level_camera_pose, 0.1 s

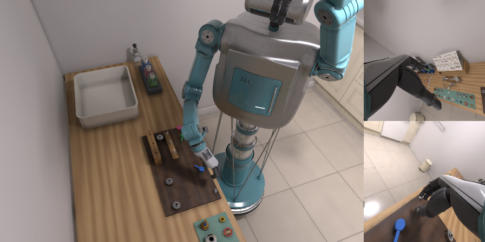R 125 1048 627, 4 100 -4, 64 -6 -76, 31, tips 15 24 124, 24 69 125, 7 69 126. L 215 266 556, -9 98 -16, 46 19 87, 96, tips 15 12 123, 21 -106 124, 4 -106 125. Base. Camera 1133, 0 75 66, 100 0 0
R531762407504600496564494424031t500500500i500500500m500500500 L554567389491598484546519587096t500500500i500500500m500500500 B500500500

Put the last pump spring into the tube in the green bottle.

R536765396505600495564493423031i501500500 L554566389
